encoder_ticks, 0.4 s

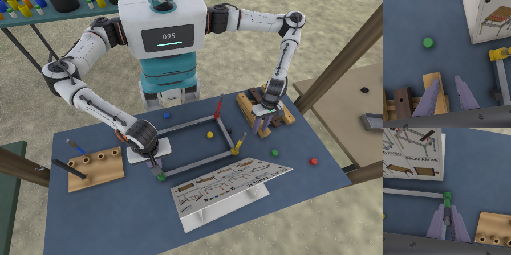R joints 100 23 -102 70 102 -86 42, 563 -150 183, 0 0 -100, 4 -100 0, 15. L joints 98 70 -116 108 78 -63 45, 462 373 71, 20 2 -98, 8 -100 0, 40. Torso joints 387. Base. Camera 806 -91 854, -48 15 -86, 25 97 3
3191,2315,882,2842,3209,1071,2529,15,3162,2846,729,3274,2937,1330,2563,40,387,0,0,2048

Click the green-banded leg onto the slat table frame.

3171,2313,860,2844,3203,1106,2529,0,3162,2845,729,3272,2938,1331,2562,40,387,0,0,2048
